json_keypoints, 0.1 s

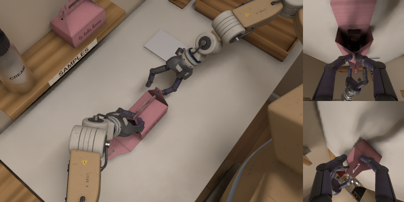R 491 -42 91, 33 63 -70, -72 -31 -63, 33, tips 0 -25 146, 0 25 147. L 463 81 89, 1 -65 -76, 100 2 0, 6, tips 0 13 145, 0 -10 145. Base. Camera 185 349 1003, 28 -34 -90, -75 -66 2
{"right": {"points": [450.3, -118.5, 174.6, 509.4, -34.2, 107.5, 471.6, -50.7, 74.4], "thumb": [0.0, -24.7, 146.3], "index": [0.0, 24.7, 146.8]}, "left": {"points": [462.0, 158.4, 180.5, 476.3, 80.9, 89.1, 450.6, 80.5, 89.1], "thumb": [0.0, 12.6, 145.1], "index": [0.0, -9.8, 144.8]}, "base": [0.0, 0.0, 0.000]}

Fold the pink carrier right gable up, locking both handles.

{"right": {"points": [450.3, -115.0, 174.7, 509.4, -30.8, 107.5, 471.7, -47.2, 74.5], "index": [0.0, 24.0, 146.7]}, "left": {"points": [461.5, 158.1, 179.4, 472.9, 80.9, 87.7, 452.5, 80.5, 87.7], "thumb": [0.0, 10.2, 143.4], "index": [0.0, -5.9, 143.6]}, "base": [0.2, 0.1, 0.000]}
